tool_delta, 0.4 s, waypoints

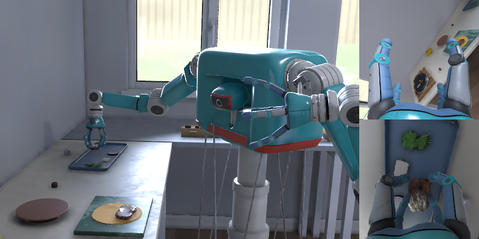R -367 501 1782, 1 98 -22, -73 16 66, 54, tips 0 -33 123, 32 0 123, 0 35 124, -35 0 124. L 164 173 902, -95 15 28, 30 11 95, 126, tips 0 73 123, 73 0 123, 0 -73 123, -73 0 123. Base. Camera 569, 0 21 98, 100 -2 0

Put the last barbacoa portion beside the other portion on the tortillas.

R541441473502499504484t500500500i500500500m500484495r516500495 L500500500 B500500500
